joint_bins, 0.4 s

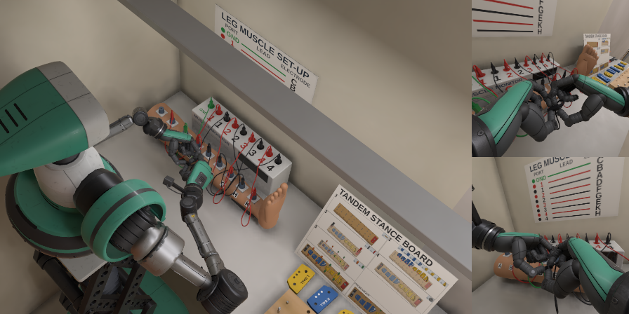R joints 26 52 -75 118 -50 -28 144, 385 3 998, 26 78 -58, 93 -3 38, 4, tips 18 29 107, 19 54 108, 7 43 74, -10 40 66, -21 39 59. L joints -2 13 -15 112 51 -66 12, 383 4 990, -24 -66 -71, -94 34 1, 2, tips 17 -33 107, 20 -55 108, 7 -45 62, -10 -43 56, -22 -42 51. Torso joints 418. Base. Camera -262 -750 2420, 44 38 -81, 71 -70 6

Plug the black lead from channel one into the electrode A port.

128 128 128 128 129 128 127 0 129 136 125 129 123 124 128 128 126 128 128 126 128 128 126 132 132 134 132 134 121 130 34 128 133 128 128 120 128 128 128 130 128 129 130 128 129 130 128 128 128 128
